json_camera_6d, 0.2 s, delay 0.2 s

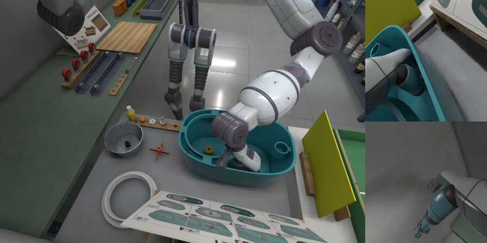R -293 -315 224, 31 93 -20, -92 24 -30, 119, tips 21 -14 152, 30 130 154, 6 130 155. L 205 189 737, -17 51 84, -96 -29 -1, 3, tips 21 -46 154, 34 -69 156, 9 -70 155. Camera 749, -2 -63 -78
{"right": {"position": [-0.293, -0.315, 0.224], "rotation": [0.235, -0.282, -0.930, -0.923, 0.236, -0.305], "gripper": 0.119, "thumb": [0.021, -0.014, 0.152], "index": [0.030, 0.130, 0.154], "middle": [0.006, 0.130, 0.155]}, "left": {"position": [0.205, 0.189, 0.737], "rotation": [-0.242, 0.806, -0.540, -0.956, -0.293, -0.010], "gripper": 0.003, "thumb": [0.021, -0.046, 0.154], "index": [0.034, -0.069, 0.156], "middle": [0.009, -0.070, 0.155]}}

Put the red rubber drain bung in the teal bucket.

{"right": {"position": [-0.293, -0.316, 0.224], "rotation": [0.235, -0.282, -0.930, -0.923, 0.236, -0.305], "gripper": 0.119, "thumb": [0.021, -0.014, 0.152], "index": [0.030, 0.130, 0.154], "middle": [0.006, 0.130, 0.155]}, "left": {"position": [0.205, 0.189, 0.738], "rotation": [-0.242, 0.806, -0.540, -0.956, -0.294, -0.010], "gripper": 0.000, "thumb": [0.021, -0.050, 0.152], "index": [0.033, -0.066, 0.154], "middle": [0.009, -0.068, 0.154]}}
